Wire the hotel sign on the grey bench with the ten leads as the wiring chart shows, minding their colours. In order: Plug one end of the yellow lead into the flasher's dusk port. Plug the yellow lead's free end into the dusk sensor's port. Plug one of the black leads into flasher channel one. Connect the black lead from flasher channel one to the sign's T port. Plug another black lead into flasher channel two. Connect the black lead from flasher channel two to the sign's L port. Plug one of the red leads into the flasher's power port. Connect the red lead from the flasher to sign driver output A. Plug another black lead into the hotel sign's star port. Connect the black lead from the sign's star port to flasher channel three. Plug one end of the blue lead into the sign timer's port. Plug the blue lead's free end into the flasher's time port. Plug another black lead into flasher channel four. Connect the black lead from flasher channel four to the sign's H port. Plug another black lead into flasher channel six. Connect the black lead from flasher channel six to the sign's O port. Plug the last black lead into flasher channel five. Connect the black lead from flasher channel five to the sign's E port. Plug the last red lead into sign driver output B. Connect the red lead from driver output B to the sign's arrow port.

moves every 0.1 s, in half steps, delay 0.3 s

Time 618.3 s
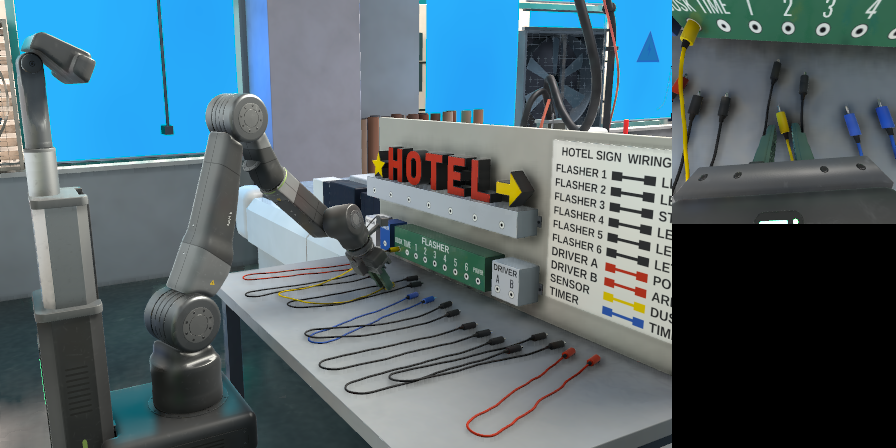C513 R530636644545582535561500421021e447523589

R507500505500484500500
R508500507500480500500
R505500506500482500500
R504498503500486500500
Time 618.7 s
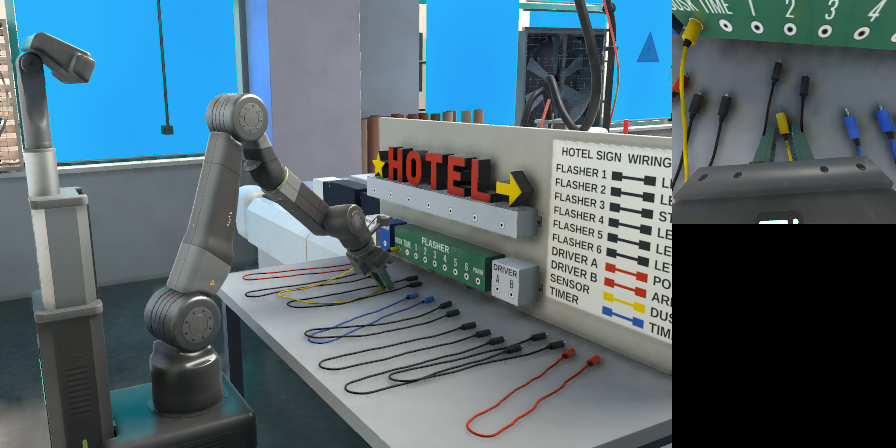C513 R530636644544582536564500423021e448524589

R501498502
hold
hold
R499498498500500500479
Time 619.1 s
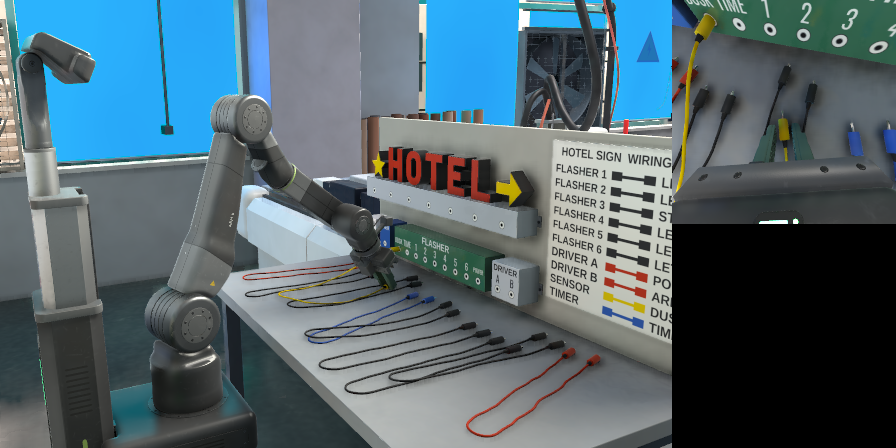C513 R532636646539582542573500432021e450524589

hold
hold
hold
hold
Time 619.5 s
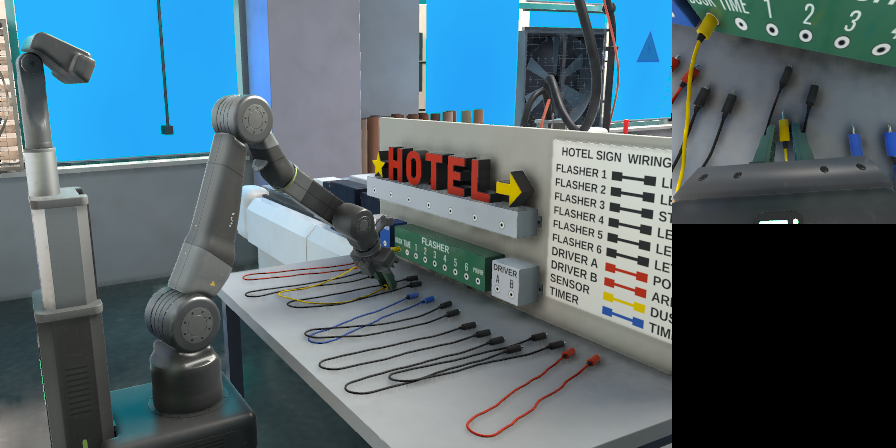C513 R532636646538582542574500432021e450524589

hold
R496490497
R496478497
R494460501
R490446507502502499500
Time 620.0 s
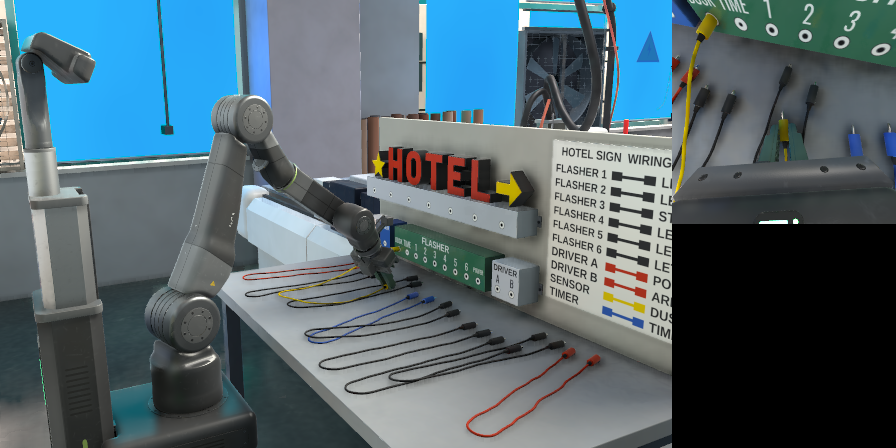C513 R532636646538582542574500432012e450524589

R485434519500504500500
R482426531500506500500
R481424547500510500500
R479426557500512500500
